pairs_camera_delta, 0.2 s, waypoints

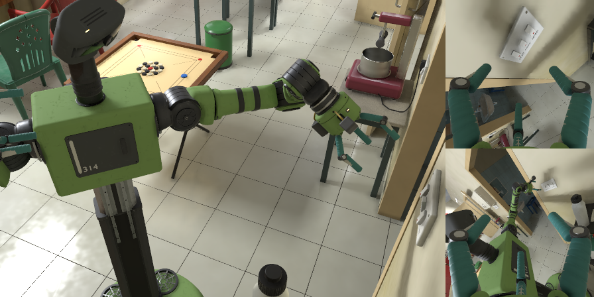R -337 -41 744, 95 -16 28, 31 69 -66, 102. L 332 5 921, 73 67 12, -64 73 -22, 102. Camera 1990, -1 -75 -66

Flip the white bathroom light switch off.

R: position x=+1 y=+0 z=+0 grip=+1 | L: position x=-7 y=-7 z=+0 rotation rx=+0.3 ry=-0.2 rz=+0.1 grip=+1
